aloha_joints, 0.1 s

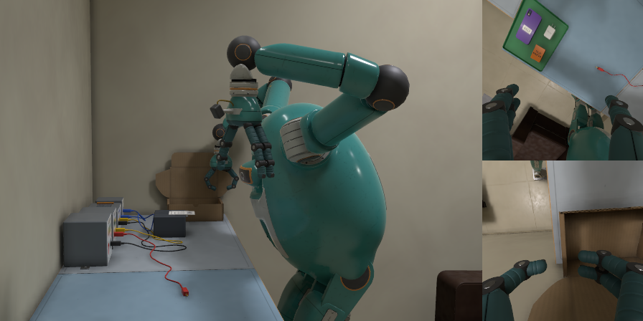R joints 74 142 -99 119 111 -50 -14, 175 -587 872, -1 0 -100, 100 -3 -1, 41, tips 0 -30 129, 12 29 131, -12 28 131. L joints 97 135 -60 120 -59 100 -46, 265 471 1092, 0 0 -100, 50 -87 0, 126, tips 0 75 145, 12 -74 147, -12 -74 147. Torso joints 429. Base. Camera 452 1601 1224, -16 -98 -10, -99 16 1
[1.695, 2.361, -1.047, 2.096, -1.028, 1.738, -0.795, 1.00, 0.000, 0.075, 0.145, 0.012, -0.074, 0.147, -0.012, -0.074, 0.147, 1.288, 2.474, -1.734, 2.075, 1.941, -0.866, -0.250, 0.33, 0.000, -0.030, 0.129, 0.012, 0.029, 0.131, -0.012, 0.028, 0.131, 0.429, 0.000, 0.000, 0.000]

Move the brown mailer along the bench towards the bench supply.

[1.695, 2.360, -1.047, 2.096, -1.028, 1.738, -0.795, 1.00, 0.000, 0.075, 0.145, 0.012, -0.074, 0.147, -0.012, -0.074, 0.147, 1.285, 2.462, -1.745, 2.073, 1.935, -0.850, -0.245, 0.33, 0.000, -0.029, 0.129, 0.012, 0.029, 0.131, -0.012, 0.028, 0.131, 0.429, 0.000, 0.000, 0.000]
